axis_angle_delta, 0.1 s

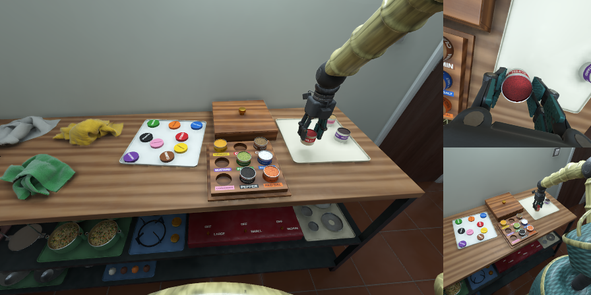R 758 -333 918, 0 -1 -100, 9 -100 1, 51. Base. Head 1 41. Camera 134 1 1382, 75 2 -66, 2 -100 0

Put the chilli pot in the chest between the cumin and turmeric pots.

position: -0.2 5.4 0.9; rotation: 0.88 0.43 0.21 0.3; gripper: 4.1
base: 0.0 0.0 0.0
